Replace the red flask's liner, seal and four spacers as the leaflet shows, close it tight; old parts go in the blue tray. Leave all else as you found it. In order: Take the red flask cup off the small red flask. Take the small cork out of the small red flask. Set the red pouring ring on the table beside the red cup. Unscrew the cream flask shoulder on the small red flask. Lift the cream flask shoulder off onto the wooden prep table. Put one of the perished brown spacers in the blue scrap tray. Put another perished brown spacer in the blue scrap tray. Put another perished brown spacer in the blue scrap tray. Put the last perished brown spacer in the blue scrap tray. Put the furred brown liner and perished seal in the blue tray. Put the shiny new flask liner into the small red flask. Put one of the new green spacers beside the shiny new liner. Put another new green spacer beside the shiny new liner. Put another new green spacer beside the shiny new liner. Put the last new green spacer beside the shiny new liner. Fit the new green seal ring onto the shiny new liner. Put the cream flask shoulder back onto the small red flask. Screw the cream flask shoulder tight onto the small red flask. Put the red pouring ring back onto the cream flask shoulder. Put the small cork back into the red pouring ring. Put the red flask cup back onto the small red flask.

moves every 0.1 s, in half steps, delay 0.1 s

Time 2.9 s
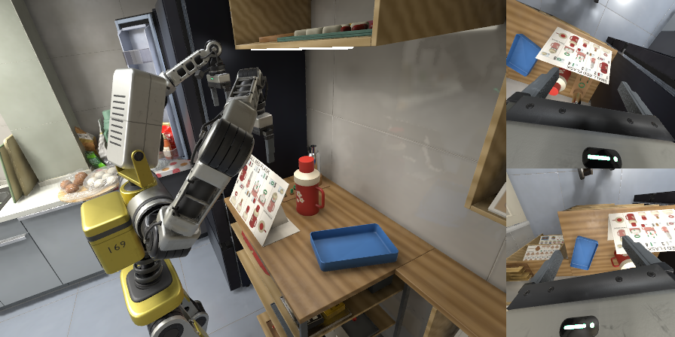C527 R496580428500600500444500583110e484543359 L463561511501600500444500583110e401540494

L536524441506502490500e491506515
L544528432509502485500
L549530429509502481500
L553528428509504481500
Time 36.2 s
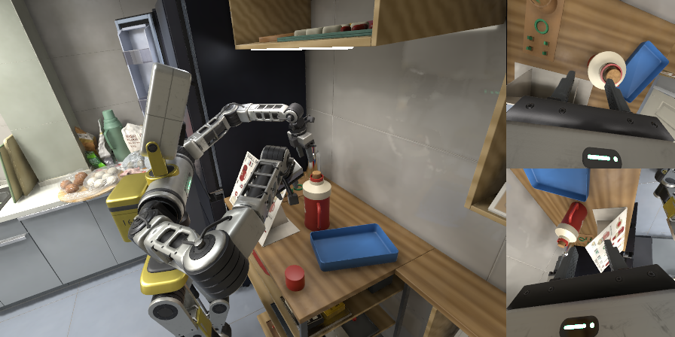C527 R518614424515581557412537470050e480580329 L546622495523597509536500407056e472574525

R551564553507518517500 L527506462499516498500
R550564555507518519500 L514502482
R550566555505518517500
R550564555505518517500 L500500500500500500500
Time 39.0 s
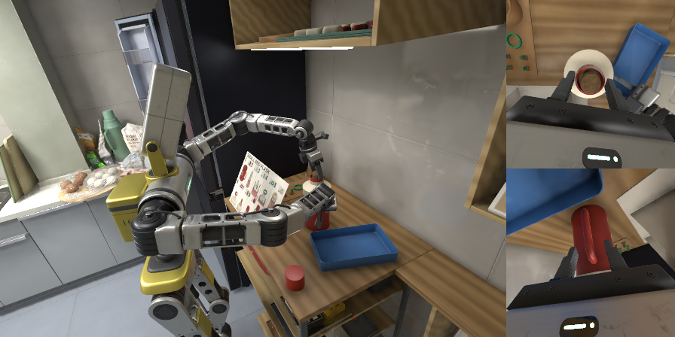C527 R549669468506579561400500510050e499610381 L553637488525597506524500403056e477581522

L500500500500502500460
L500500500500500500465
hold
hold
R500500500501500502460
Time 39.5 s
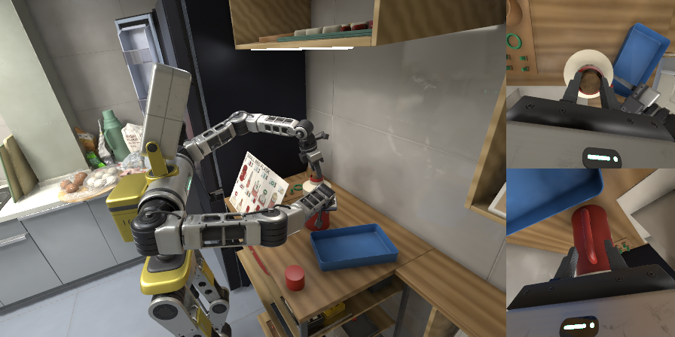C527 R550669467506579561400500510050e499610381 L553637488525597506524500403034e477581522

R500500500501500502460
R500500500500500500460
R500500500
hold
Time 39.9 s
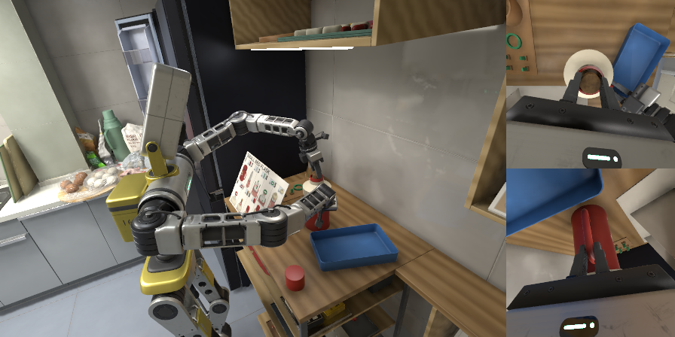C527 R550668467506579561400500510013e499610381 L553637488525597506524500403034e477581522

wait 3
L500486500
L498472501
L498466501
L500466500
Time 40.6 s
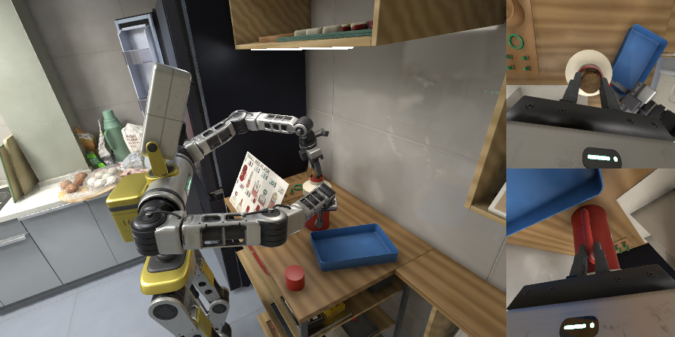C527 R550668467506579561400500510013e499610381 L552632489525597506524500403034e476580522

L499462498500498500500
L497460497500496500500
L485450491500486500500
L471440483500474500500e487458489
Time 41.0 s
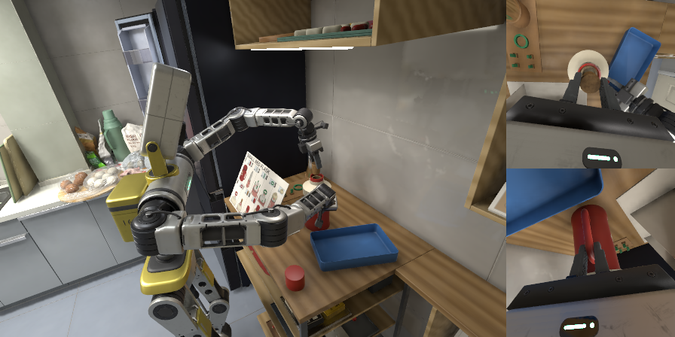C527 R550668467506579561400500510013e499610381 L551623488525597507529500404034e475575520

L447448464500464500500
L425468450500458500500
L415496444501458502500
L415520444501460502500
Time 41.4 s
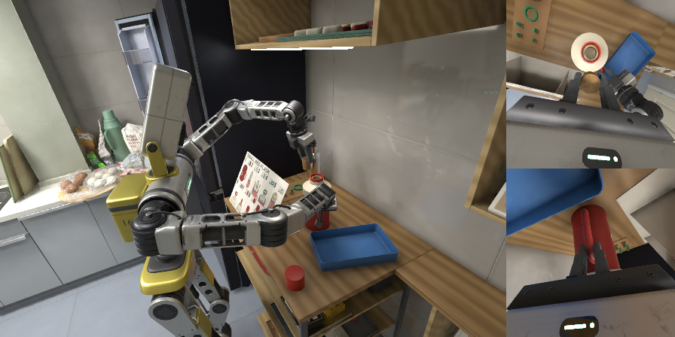C527 R550668467506579561400500510013e499610381 L536616478522596514556500417034e472567519

L417542444501464502500
L422556446498468501500
L429566451498472501500
L434574455499474502500
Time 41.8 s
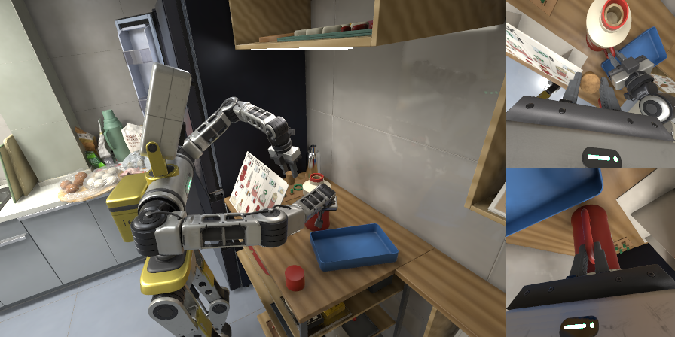C527 R550668467506579561400500510013e499610381 L519627466518596519575500433034e472566517

L439580458501478502500e519508472
L444584461500480500500
L449588464498480501500
L454592469498482501500
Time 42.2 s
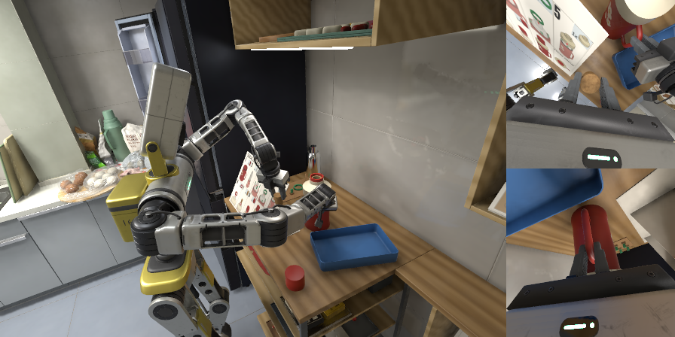C527 R550668467506579561400500510013e499610381 L506646458514597522584500446034e477569510

L459596472500486500500
L462598475500488500500
L467600478498492501500
L472600481498496501500
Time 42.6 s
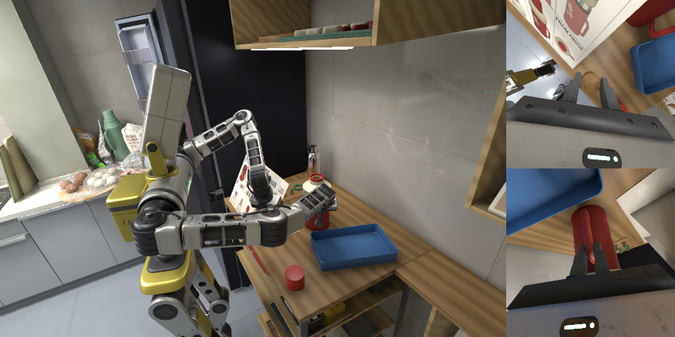C527 R550668467506579561400500510013e499610381 L498667452512597523589500454034e484580502

L479598485500498500500e521552463
L484592488
L492574494
L498554499
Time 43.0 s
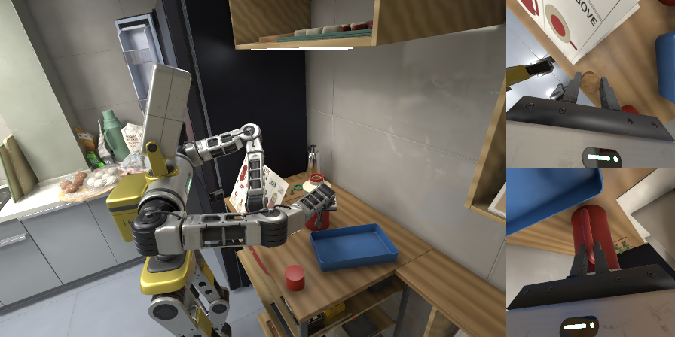C527 R550668467506579561400500510013e499610381 L495687449511597524589500455034e488592495

L500536500
L500524500e502526499
L500512500e501518504
hold
